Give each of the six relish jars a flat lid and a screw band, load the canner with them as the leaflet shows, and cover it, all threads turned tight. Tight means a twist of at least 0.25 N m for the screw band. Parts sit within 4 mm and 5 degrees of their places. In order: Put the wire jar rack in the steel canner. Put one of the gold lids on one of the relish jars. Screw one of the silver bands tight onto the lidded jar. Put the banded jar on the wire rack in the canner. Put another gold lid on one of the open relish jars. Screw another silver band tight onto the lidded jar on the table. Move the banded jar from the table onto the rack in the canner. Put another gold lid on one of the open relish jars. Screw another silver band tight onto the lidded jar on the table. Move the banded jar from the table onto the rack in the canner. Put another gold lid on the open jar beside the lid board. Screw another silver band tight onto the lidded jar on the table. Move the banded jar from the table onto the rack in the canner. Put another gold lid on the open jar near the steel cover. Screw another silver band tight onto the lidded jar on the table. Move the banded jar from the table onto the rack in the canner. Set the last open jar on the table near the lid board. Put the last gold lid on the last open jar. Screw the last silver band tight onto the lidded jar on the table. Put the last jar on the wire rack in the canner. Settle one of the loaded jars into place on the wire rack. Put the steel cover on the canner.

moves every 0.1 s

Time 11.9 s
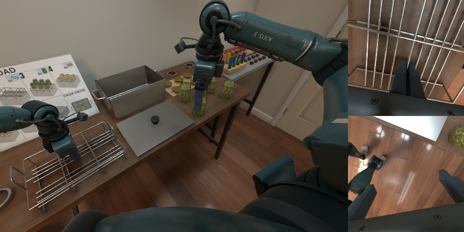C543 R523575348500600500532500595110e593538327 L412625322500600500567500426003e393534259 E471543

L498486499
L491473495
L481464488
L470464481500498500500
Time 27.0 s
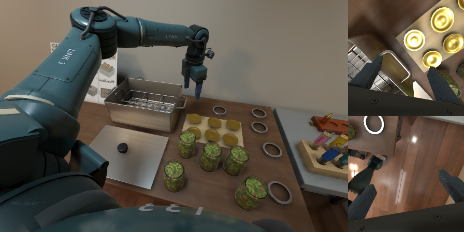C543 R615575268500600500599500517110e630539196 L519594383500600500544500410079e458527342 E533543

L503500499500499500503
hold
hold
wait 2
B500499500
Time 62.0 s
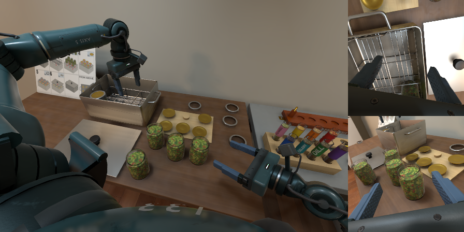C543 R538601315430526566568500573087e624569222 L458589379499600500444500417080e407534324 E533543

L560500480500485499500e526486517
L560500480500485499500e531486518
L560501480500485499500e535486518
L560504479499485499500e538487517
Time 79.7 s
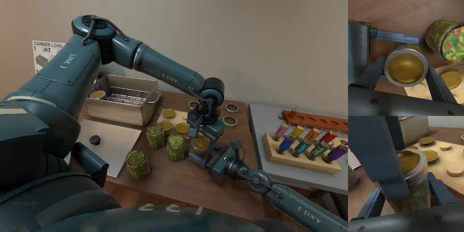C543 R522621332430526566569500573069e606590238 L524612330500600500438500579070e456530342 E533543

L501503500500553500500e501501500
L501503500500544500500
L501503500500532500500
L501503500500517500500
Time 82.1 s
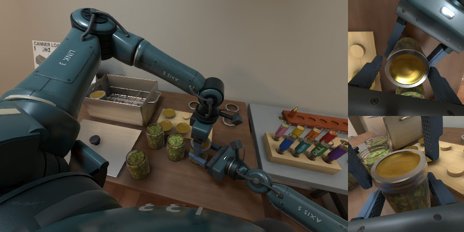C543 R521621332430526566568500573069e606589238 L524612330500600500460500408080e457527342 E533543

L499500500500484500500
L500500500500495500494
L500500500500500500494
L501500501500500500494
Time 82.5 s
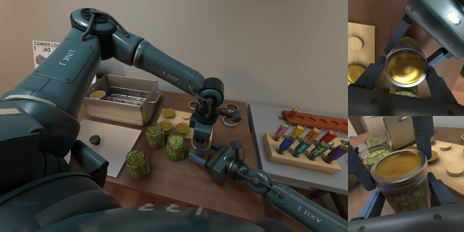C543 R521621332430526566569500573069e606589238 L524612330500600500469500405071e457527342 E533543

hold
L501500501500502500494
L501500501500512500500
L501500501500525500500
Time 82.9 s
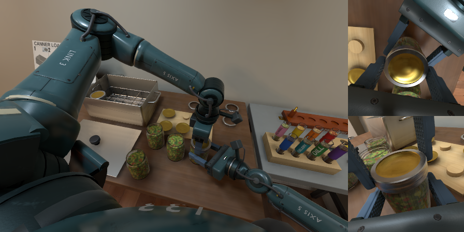C543 R522621332430526566569500573069e606589238 L524612330499600500458500409071e457527342 E533543

L501501501500540500500
L501501501500551500500e501501500
L501501501500556500500
L501501500500557500500
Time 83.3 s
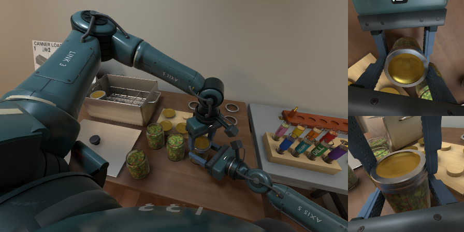C543 R522621332430526566569500573069e606590238 L524612330500600500408500460071e456528342 E533543

L501501500500558500500
L501501500500558500500e501501500
L501500500501557500500
L501500500501557501500
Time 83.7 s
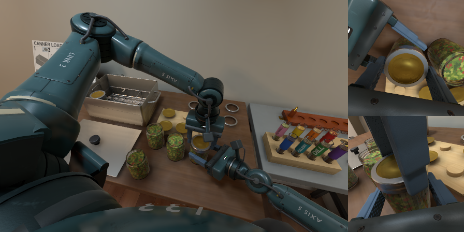C543 R521621332430526566569500573069e606589238 L524612330500600500409500542071e456529342 E533543

L501500500501557501500
L501501500501555501500e500501501
L501501500501546500500
L501500500501534500500
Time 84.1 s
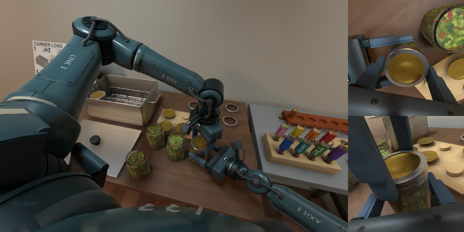C543 R522621332430526567569500572069e606590238 L525613330500600500458500591072e456531343 E533543

L500500500500520500500
L500500500500509500504
hold
hold
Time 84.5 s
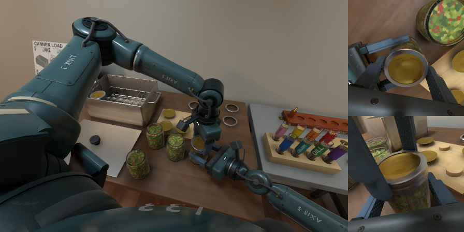C543 R522621332430526567569500572069e606589239 L524613330500600500469500595071e456531343 E533543

hold
L501500500500501500504
hold
hold
L500500500500509500500
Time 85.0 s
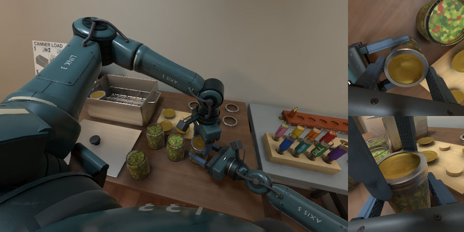C543 R522621332430526567569500572069e606589238 L524613330500600500469500595071e456531343 E533543

L500500500500515500500
L500501500500512500500
hold
hold
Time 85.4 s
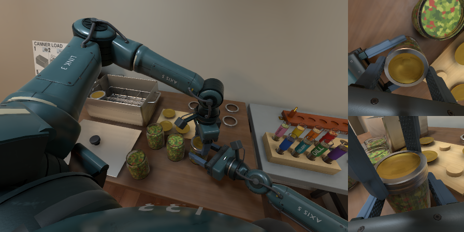C543 R522622332430526567569500572069e606589239 L525613330500600500482500598070e455532343 E533543

L500500500500501501504
hold
R499500499500499500519 L500500500500501500490
hold
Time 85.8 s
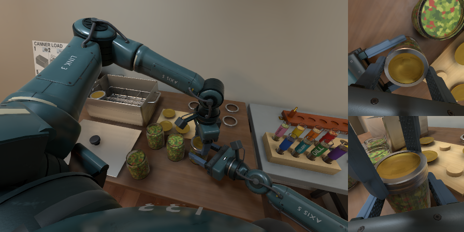C543 R521622332430526566569500573074e606589238 L525613330500600500483500599070e456531343 E533543

hold
hold
hold
hold
L500497500
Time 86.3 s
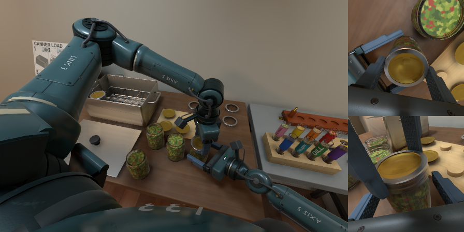C543 R521621332430526566568500573088e606590238 L525613330500600500483500599070e455532343 E533543

L500491500
R500500500 L500477500e497486497
L500462500
L500450500
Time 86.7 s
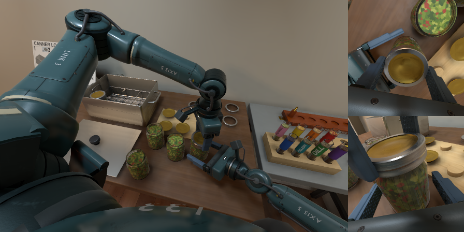C543 R521621332430526566568500573088e606590238 L524604330500600500483500599070e454526341 E533543

L499444501500499500500
L496444505500496500500e488476492
L491447512500492500500e484478491
L483459523501485500500e478485492
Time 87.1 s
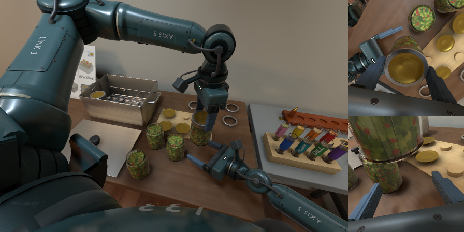C543 R521621332430526566568500573088e606590238 L522581332500600499478500597070e448517338 E533543

L474477535501476500500
L467492543500471500500
L465498545500470500500
L464499545500469500500
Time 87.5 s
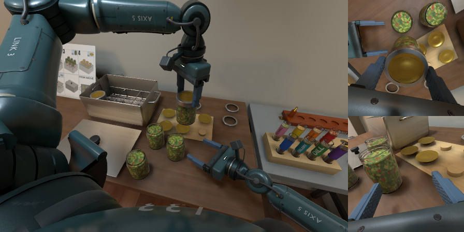C543 R521621332430526566568500573088e606590238 L509575349500600500442500581070e436518336 E533543

L465498545500469500500e477505494
L465499545500469500500e482504495
L466498545501469500500e486505496
L466499545501470500500e489505497
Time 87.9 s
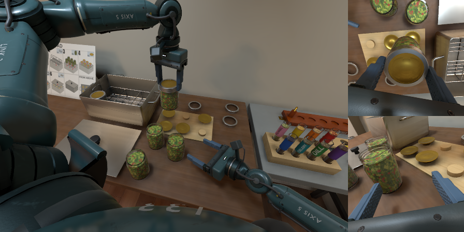C543 R521621332430526566568500573088e606590238 L494575368500600499411500546070e428521334 E533543

L465499545501470500500e493504498
L465498544500470500500e498502500
L465498545500469500500
R500500500 L466498545501469500500
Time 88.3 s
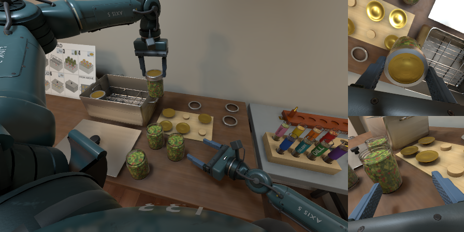C543 R521621332430526566568500573088e606590238 L479575387500600499400500502070e426523334 E533543

L466499545501470500500
L468498543501471500500
L471498539500473500500
L477499532500478500500
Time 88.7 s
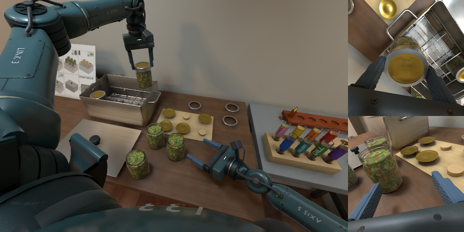C543 R521621332430526566568500573088e606590238 L464575405501600499408500460070e433524337 E533543

L485499522501485501500
L492498512501492501500
hold
hold
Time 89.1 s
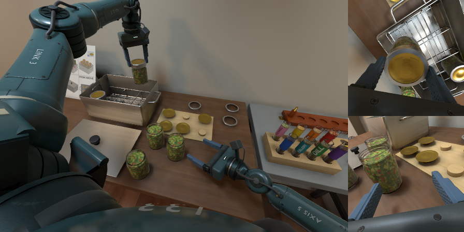C543 R521621332430526566568500573088e606590238 L459575411500600500416500446070e440526339 E533543

hold
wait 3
L501498499
hold
hold
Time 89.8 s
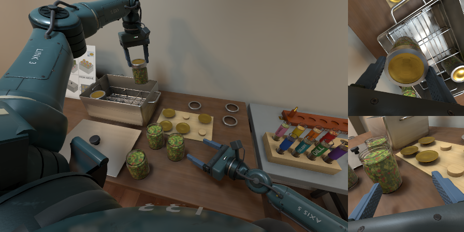C543 R521621332430526566568500573088e606590238 L460575411500600500415500447070e439526339 E533543

hold
L502504499
L504510499
L505520498
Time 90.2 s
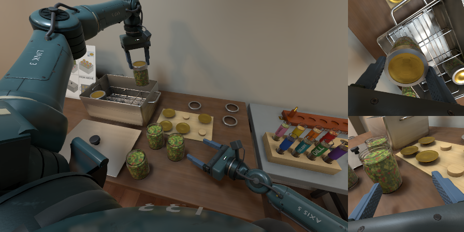C543 R521621332430526566568500573088e606590238 L461578411500600500415500447070e439527339 E533543

L505529498
L504536498
L502539499e498513502
L500540500e500514502
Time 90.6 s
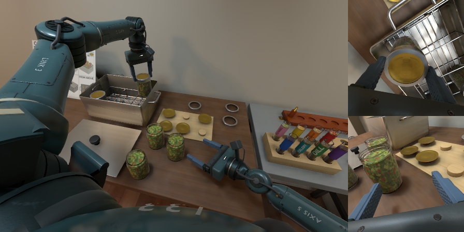C543 R521621332430526566568500573088e606590238 L462595411500600500415500447070e437532340 E533543

L500538500e501515502
L500531500e502513502
L500523500e502511501
L500513500e503505501
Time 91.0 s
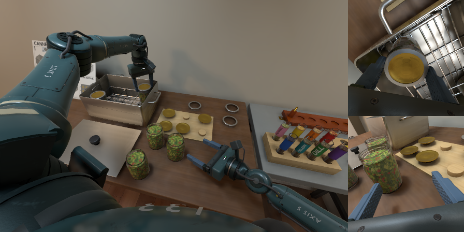C543 R521621332430526566568500573088e606590238 L462608411500600500415500447070e438538341 E533543

L500506499
hold
L500499499
hold
hold
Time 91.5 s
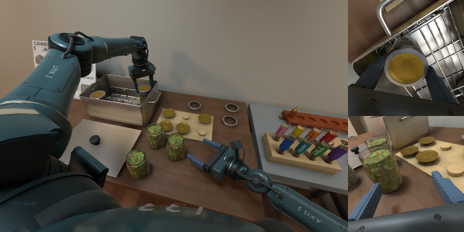C543 R521621332430526566568500573088e606590238 L462609410500600500415500447070e438538341 E533543

L500500500500500500510
hold
hold
hold
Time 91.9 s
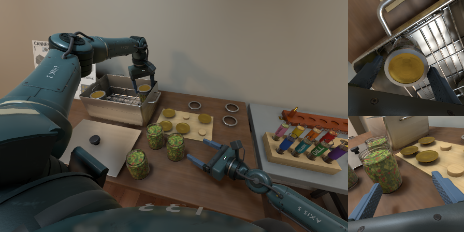C543 R521621332430526566568500573088e606590238 L462609411500600500415500447080e438539341 E533543

R502498498 L500496500
R506493494 L500489500
R514485487 L503477497500498500500
R522475479 L509465491500495500500
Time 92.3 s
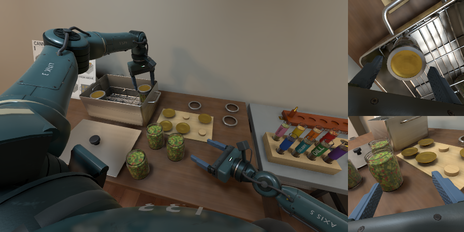C543 R526617328430526566568500573088e610586236 L463602410500600500417500445080e438536341 E533543

R526468475 L520462481500488500500
R525464475 L532469469500480500500
R520468479 L541480461500475500500
R513477486 L545490457500473499500
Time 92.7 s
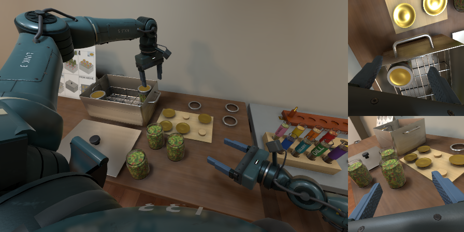C543 R536604319430526566569500573088e622570229 L478590396500600500437500423080e432528338 E533543

R507487492 L546497456500472499500e502487498
L547502456499471499500
L546508457499472499500
L545516459499473500500
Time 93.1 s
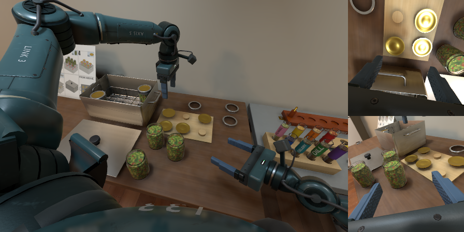C543 R537601317430526566568500573088e624568226 L497592378500600500473500404080e435523338 E533543

L541527462500474500503
L537537465500477499500e525503506
L530544471500481499500e522512507
L524546478499485499500e520522508
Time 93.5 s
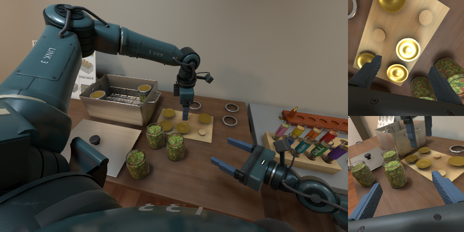C543 R537601317430526566568500573088e624568226 L512608364499600500504500400083e445526341 E533543

L517539484499490499500e516520506
L511527490500494499500e511512503
L506514495501496499500e507507502
L502506498500498500500
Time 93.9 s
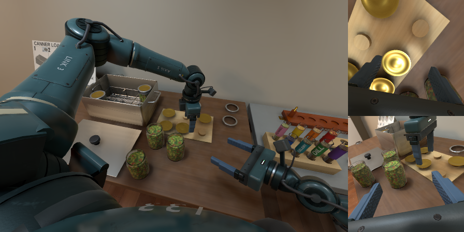C543 R537601317430526566568500573088e624568226 L516618360500600500514500401083e451532342 E533543

R500500500
hold
hold
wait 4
L491499508500497500500
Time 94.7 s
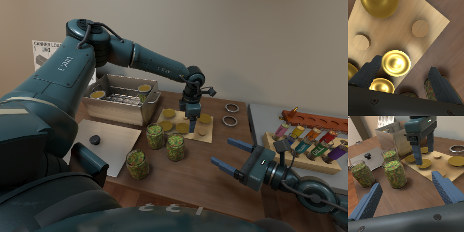C543 R537601317430526566568500573088e624568226 L516618361500600500514500401083e451532342 E533543

L483499515500494500500
L487499512
L496500504
L500500500
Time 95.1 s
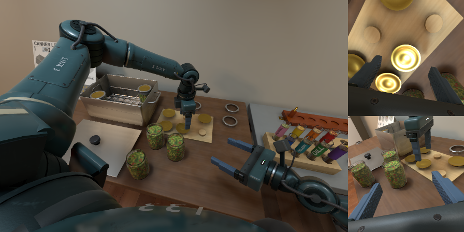C543 R537601317430526566568500573088e624568226 L512618365500600500519500402083e447532342 E533543

hold
hold
hold
L498507500
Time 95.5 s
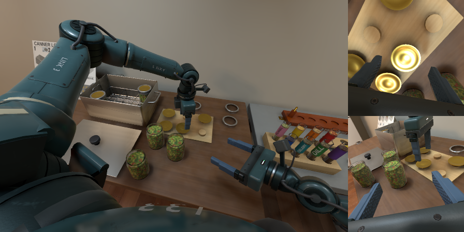C543 R537601317430526566568500573088e624568226 L512618365500600500519500402083e447532342 E533543

L496515499
L496523499
L497526499
L498521499
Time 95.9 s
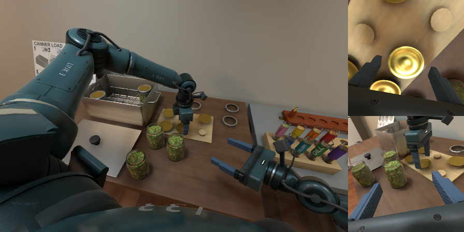C543 R537601317430526566568500573088e624568226 L510628364500600500519500402083e448537343 E533543

L499513500
hold
L501501500
L501500500500500500467
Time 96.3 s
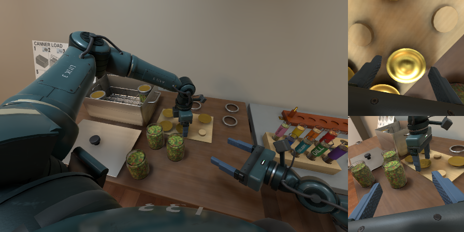C543 R537601317430526566568500573088e624568226 L510630364500600500519500402082e448538343 E533543

hold
hold
hold
hold
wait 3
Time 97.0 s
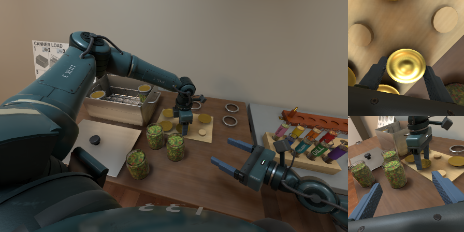C543 R537601317430526566568500573088e624568226 L510630364500600500519500402064e449538343 E533543

L500492500
L500481499500499500500
L499465495500496500500e489479496
L497452489500492500500
